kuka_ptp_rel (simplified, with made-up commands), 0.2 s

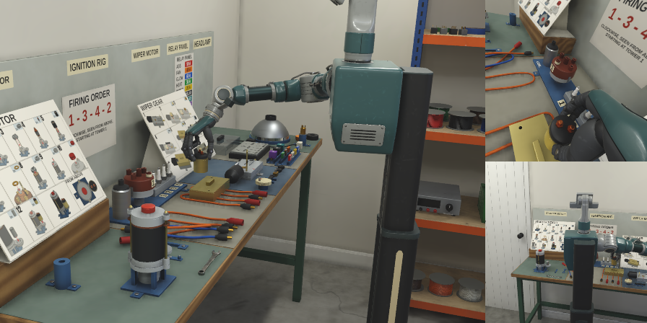R joints 43 72 -51 94 102 -53 -17, 514 -297 126, -15 23 -96, 86 52 -1, 40, tips 15 17 124, 24 73 126, 5 72 125, -10 43 56, -22 42 51. Torso joints 785. Base. Camera 178 1514 656, 10 -95 -28, -99 -12 4

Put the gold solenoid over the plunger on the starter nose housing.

PTP_REL {A1 1.18, A2 -1.87, A3 -1.80, A4 7.34, A5 -10.84, A6 2.61, A7 15.87}
GRIP(25.6)
